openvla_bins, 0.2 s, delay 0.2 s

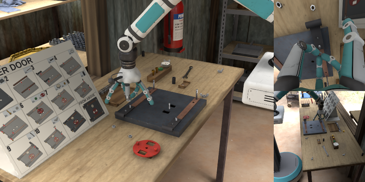R -29 33 1352, 3 89 45, 13 -45 89, 10, tips 0 -13 132, 94 -31 143, 8 10 133, -8 11 132, -95 -31 142. Base. Camera 704, -3 -90 -44

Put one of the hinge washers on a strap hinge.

127 129 128 128 128 128 0 128 128 128 128 128 128 128 128 128 128 128 128 128 128 128 128 128 128
